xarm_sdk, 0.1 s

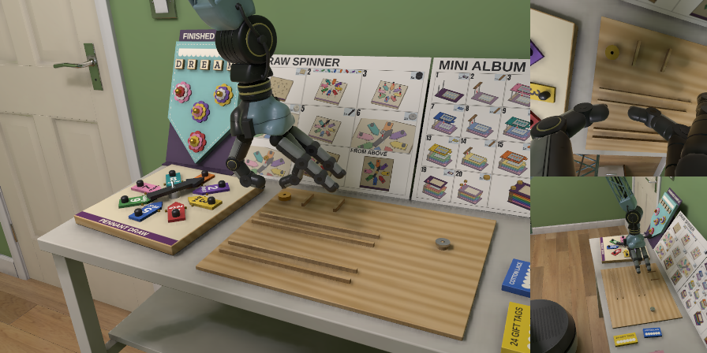R 688 -248 83, 0 -10 -100, 1 -100 10, 28, tips 0 -27 158, 30 124 157, 0 24 160, -30 125 157. Camera -135 -589 495, 84 36 -40, 36 -93 -8
arm.set_servo_cartesian([687.8, -247.7, 82.9, 174.3, -0.1, 0.8])
arm.set_gripper_position(157)
arm.move_thumb(0.0, -27.0, 158.0)
arm.move_index(30.3, 124.3, 157.1)
arm.move_middle(0.0, 24.5, 160.1)
arm.move_ring(-30.3, 124.8, 156.8)

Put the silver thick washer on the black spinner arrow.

arm.set_servo_cartesian([681.8, -310.3, 82.7, 174.6, -0.5, 9.8])
arm.move_thumb(0.0, -26.8, 158.0)
arm.move_middle(0.0, 24.9, 160.1)
arm.move_ring(-30.3, 124.4, 157.1)
